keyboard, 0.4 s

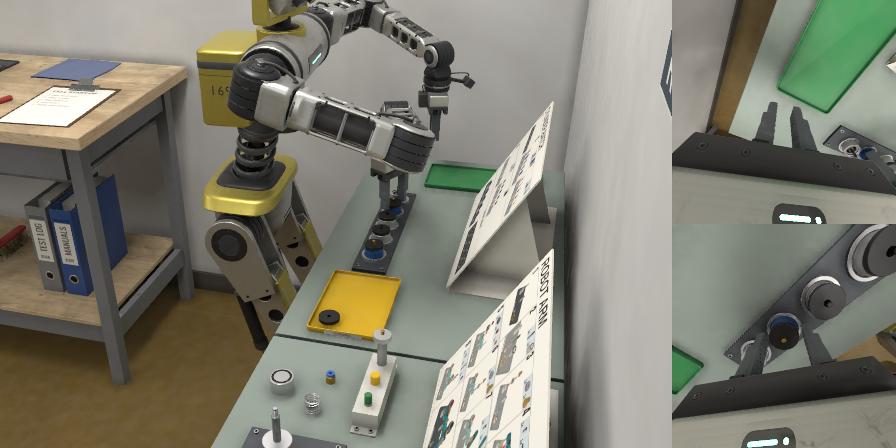R 124 776 1515, 0 100 0, -71 0 -70, 49. L 247 720 1777, 0 100 -1, -1 -1 -100, 20. Base. Camera 821, -1 48 87, 100 1 0

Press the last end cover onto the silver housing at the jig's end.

R> r13 s3
